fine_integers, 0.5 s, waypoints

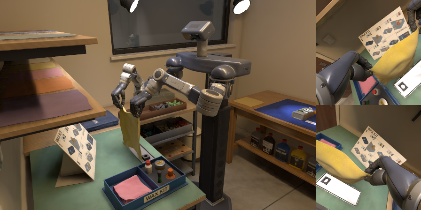R 484 -208 1097, -5 21 -98, 100 6 -4, 0, tips 14 40 125, 24 50 125, 7 52 127, -10 43 56, -22 42 51. L 490 22 1122, 5 -8 -100, -96 26 -7, 0, tips 16 -40 124, 25 -50 126, 6 -48 125, -10 -43 56, -22 -42 51. Base. Camera 955 988 1576, -49 -80 -35, -85 53 -3
48413,-20766,109726,-20326,-21462,-1725,0,1430,3966,12525,2408,5006,12546,692,5170,12664,-1005,4253,5596,-2183,4171,5116,48988,2209,112214,19029,-24871,1511,0,1580,-3997,12447,2462,-4997,12555,618,-4808,12495,-973,-4289,5613,-2183,-4161,5062,0,0,0

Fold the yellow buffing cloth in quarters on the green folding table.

48349,-20837,110606,-21352,-21496,-1445,0,1637,5815,11857,2119,4113,12170,557,4190,12158,-1060,4206,5645,-2117,4092,5190,48877,2501,110612,21070,-22473,917,4,1678,-5595,11849,2096,-3981,12129,574,-4214,12088,-996,-4255,5599,-2147,-4166,5050,-2,10,2
